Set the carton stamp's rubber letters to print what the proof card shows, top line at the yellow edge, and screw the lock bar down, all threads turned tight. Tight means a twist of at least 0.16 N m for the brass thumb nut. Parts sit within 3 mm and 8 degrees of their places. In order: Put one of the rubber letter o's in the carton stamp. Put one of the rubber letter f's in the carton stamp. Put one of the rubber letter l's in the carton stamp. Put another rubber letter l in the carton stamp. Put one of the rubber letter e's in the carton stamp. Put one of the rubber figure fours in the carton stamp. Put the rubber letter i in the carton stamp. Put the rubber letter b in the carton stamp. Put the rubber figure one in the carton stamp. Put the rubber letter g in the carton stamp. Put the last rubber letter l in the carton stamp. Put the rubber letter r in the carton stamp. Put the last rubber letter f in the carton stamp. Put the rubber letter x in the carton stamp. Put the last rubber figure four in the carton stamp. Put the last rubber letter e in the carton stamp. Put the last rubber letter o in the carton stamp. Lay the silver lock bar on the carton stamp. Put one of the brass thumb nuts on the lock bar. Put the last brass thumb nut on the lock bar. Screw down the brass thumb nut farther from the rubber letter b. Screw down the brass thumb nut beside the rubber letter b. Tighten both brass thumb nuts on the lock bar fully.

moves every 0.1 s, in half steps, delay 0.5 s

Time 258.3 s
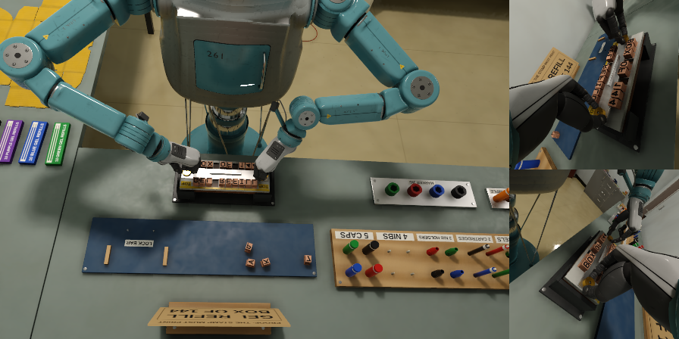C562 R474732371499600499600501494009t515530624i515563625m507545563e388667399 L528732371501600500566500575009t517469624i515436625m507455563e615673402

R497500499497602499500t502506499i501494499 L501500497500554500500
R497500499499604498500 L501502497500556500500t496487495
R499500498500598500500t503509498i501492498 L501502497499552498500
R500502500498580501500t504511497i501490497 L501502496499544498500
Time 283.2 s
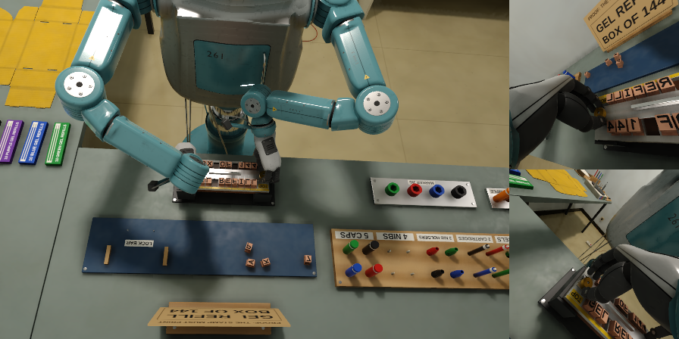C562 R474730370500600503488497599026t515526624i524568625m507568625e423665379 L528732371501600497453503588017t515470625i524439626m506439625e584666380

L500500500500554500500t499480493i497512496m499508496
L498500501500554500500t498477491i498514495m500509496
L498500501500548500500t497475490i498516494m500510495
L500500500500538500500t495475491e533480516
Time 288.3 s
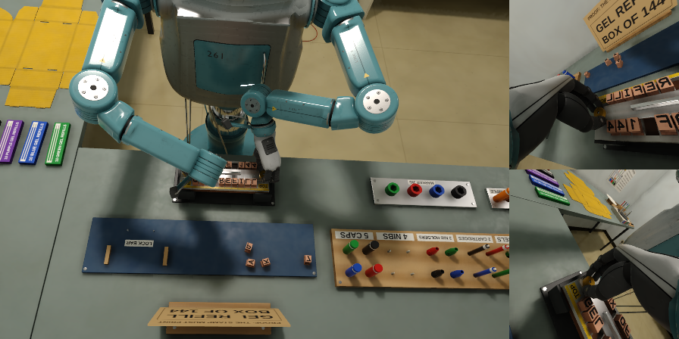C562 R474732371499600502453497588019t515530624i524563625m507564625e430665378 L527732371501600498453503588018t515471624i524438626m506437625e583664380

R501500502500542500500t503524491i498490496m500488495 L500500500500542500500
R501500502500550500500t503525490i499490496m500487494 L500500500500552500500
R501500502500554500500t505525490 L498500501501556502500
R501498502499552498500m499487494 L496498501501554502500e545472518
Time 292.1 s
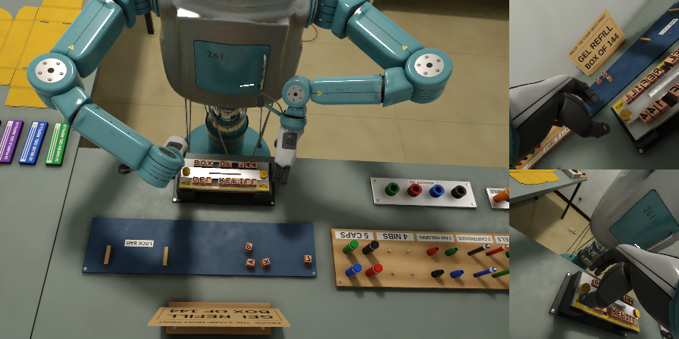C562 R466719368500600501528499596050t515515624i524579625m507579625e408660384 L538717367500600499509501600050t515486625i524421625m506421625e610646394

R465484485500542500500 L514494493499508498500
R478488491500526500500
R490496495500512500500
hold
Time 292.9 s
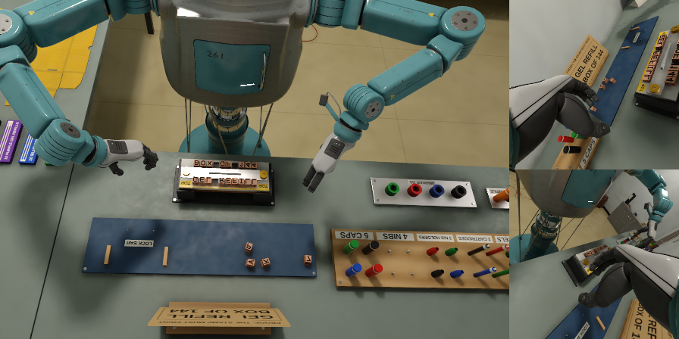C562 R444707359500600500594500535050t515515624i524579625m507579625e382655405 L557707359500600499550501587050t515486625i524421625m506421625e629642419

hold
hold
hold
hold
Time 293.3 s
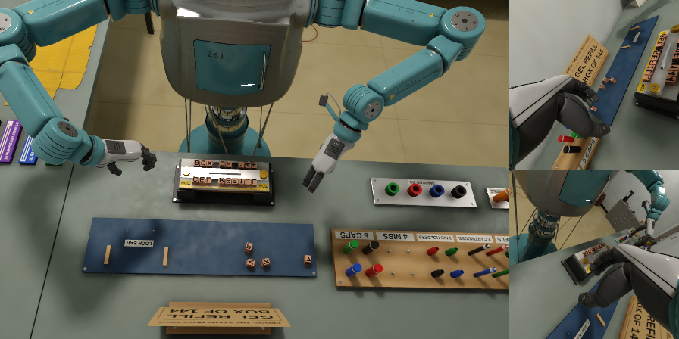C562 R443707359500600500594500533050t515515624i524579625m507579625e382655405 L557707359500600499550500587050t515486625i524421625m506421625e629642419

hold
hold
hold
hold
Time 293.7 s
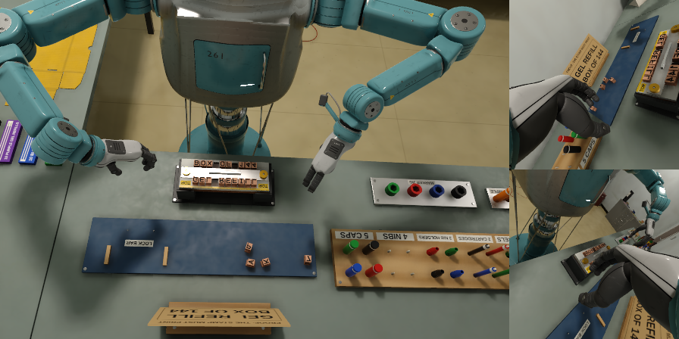C562 R443707359500600500594500534050t515515624i524579625m507579625e382655405 L557707359500600499550500587050t515486625i524421625m506421625e629642419

done
